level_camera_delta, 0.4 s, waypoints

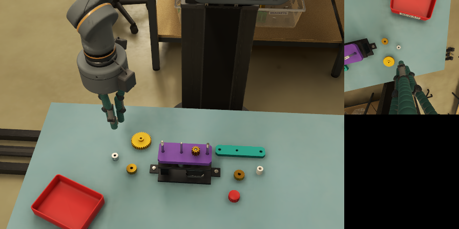R -152 763 642, 1 100 1, -90 1 -43, 13. Base. Camera 857, -2 76 65, 100 2 0

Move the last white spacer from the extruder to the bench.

R492572505500500501496
